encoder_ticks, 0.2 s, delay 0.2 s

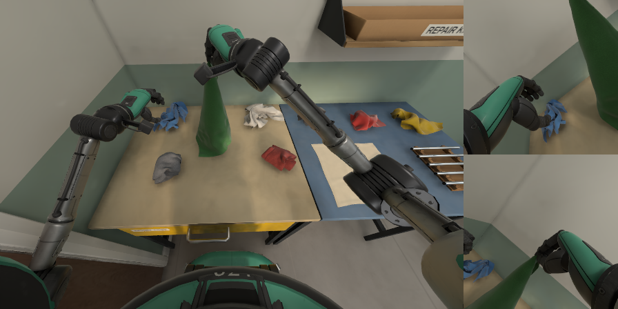R joints 57 21 -47 111 10 -57 40, 587 52 1123, 63 32 -71, 63 32 71, 0, tips 15 52 120, 21 57 126, 4 54 125, -13 49 122, -28 51 110. L joints 11 30 0 119 27 -47 8, 575 254 971, 58 -10 -81, -80 13 -59, 46, tips 15 -16 124, 21 -77 125, 4 -77 125, -13 -79 122, -28 -81 109. Torso joints 257. Base. Head 0 46. Camera 126 0 1303, 61 0 -79, 0 -100 0
2700,2283,1517,3313,2164,1403,2501,0,15,52,120,21,57,126,4,54,125,-13,49,122,-28,51,110,2175,2392,2051,3402,2355,1513,2135,46,15,-16,124,21,-77,125,4,-77,125,-13,-79,122,-28,-81,109,257,0,0,2048,2048,2571

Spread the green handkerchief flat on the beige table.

2699,2279,1521,3316,2161,1399,2497,0,18,68,111,20,39,118,5,47,121,-13,50,122,-28,51,110,2176,2393,2053,3407,2356,1508,2137,46,15,-16,124,21,-78,126,4,-77,125,-13,-79,122,-28,-81,109,255,0,0,2048,2048,2572
